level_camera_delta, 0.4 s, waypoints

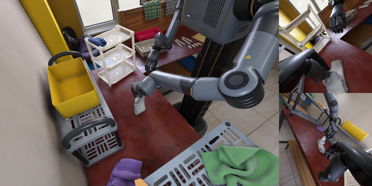R 77 642 792, -12 97 -22, -46 -25 -85, 52, tips 17 13 123, 27 81 125, 6 81 124, -16 81 121. L -18 641 549, -3 100 7, 45 7 -89, 0, tips 16 -36 124, 24 -51 125, 6 -50 126, -13 -47 121. Base. Camera 743, -2 75 66, 100 3 0

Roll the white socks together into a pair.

R500500500500500500501t500500500i501500499m500499500r500500500 L515486455492480496501t502483494i499509496m500506497r499499500
